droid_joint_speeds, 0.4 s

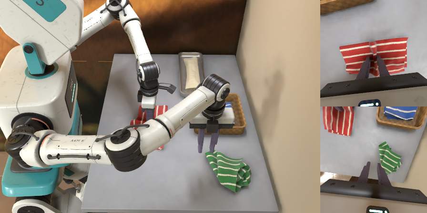R joints 109 24 -100 61 -74 96 -48, 577 -192 132, -1 -1 -100, 99 -10 0, 27. L joints 119 16 -121 104 -66 64 64, 410 55 17, 0 0 -100, -18 -98 0, 26. Torso joints 301. Base. Camera 357 -829 938, 8 72 -68, 99 -10 0

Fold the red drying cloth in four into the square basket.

[0.00, 0.00, 0.00, 0.00, 0.00, 0.00, 0.00, 0.79, -0.01, 0.00, -0.01, 0.00, -0.02, -0.02, 0.01, 0.83, 0.000, 0.000, 0.000, 0.000]
